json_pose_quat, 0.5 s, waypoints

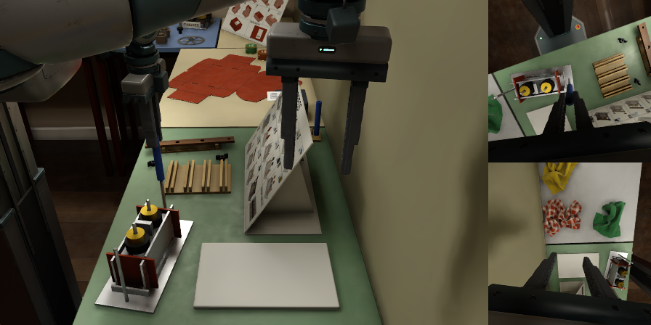R 626 -397 449, 0 0 -100, -99 13 0, 60. L 305 -23 257, 0 3 -100, 13 99 3, 17. Base. Camera 567 -885 758, -6 84 -54, 100 6 -1
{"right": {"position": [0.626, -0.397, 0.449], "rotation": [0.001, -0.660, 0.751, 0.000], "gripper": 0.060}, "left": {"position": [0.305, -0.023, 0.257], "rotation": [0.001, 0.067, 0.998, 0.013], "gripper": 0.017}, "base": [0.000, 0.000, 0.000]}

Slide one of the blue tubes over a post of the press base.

{"right": {"position": [0.626, -0.398, 0.449]}, "left": {"position": [0.306, -0.020, 0.187], "rotation": [-0.001, 0.067, 0.998, 0.002], "gripper": 0.012}}
